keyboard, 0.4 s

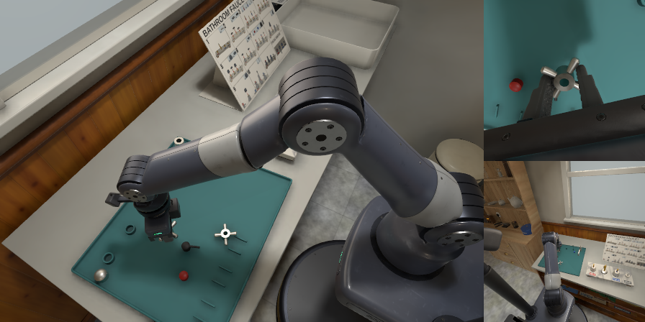R -190 672 290, -1 100 -1, -21 1 98, 32. Base. Camera 749, -1 81 59, 100 2 0

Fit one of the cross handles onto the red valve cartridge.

> d73 r25 w80 q2 x32
